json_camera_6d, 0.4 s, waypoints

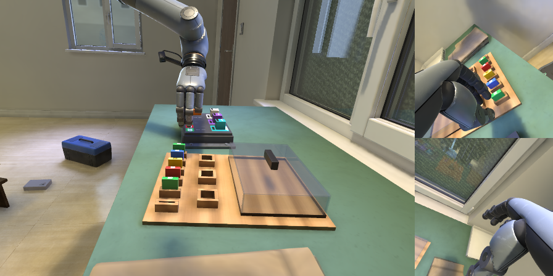R 78 -380 125, -5 93 36, 99 9 -11, 96, tips 17 -13 122, 29 106 124, 6 107 125, -18 107 121. L -57 -46 602, -6 96 26, -6 -27 96, 15, tips 17 -31 124, 25 -63 125, 6 -63 124, -13 -40 66. Camera 1054, 5 -93 -36
{"right": {"position": [0.078, -0.380, 0.125], "rotation": [0.135, -0.350, 0.927, 0.990, 0.092, -0.109], "gripper": 0.096, "thumb": [0.017, -0.013, 0.122], "index": [0.029, 0.106, 0.124], "middle": [0.006, 0.107, 0.125], "ring": [-0.018, 0.107, 0.121]}, "left": {"position": [-0.057, -0.046, 0.602], "rotation": [-0.997, -0.040, -0.070, -0.057, -0.267, 0.962], "gripper": 0.015, "thumb": [0.017, -0.031, 0.124], "index": [0.025, -0.063, 0.125], "middle": [0.006, -0.063, 0.124], "ring": [-0.013, -0.040, 0.066]}}

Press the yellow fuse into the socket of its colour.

{"right": {"position": [0.078, -0.381, 0.125], "rotation": [0.133, -0.350, 0.927, 0.990, 0.092, -0.108], "gripper": 0.096, "thumb": [0.017, -0.013, 0.122], "index": [0.029, 0.106, 0.124], "middle": [0.006, 0.107, 0.125], "ring": [-0.018, 0.107, 0.121]}, "left": {"position": [-0.068, 0.010, 0.494], "rotation": [-0.999, -0.038, -0.039, -0.028, -0.268, 0.963], "gripper": 0.016, "thumb": [0.017, -0.031, 0.124], "index": [0.025, -0.063, 0.125], "middle": [0.006, -0.063, 0.124], "ring": [-0.013, -0.040, 0.066]}}
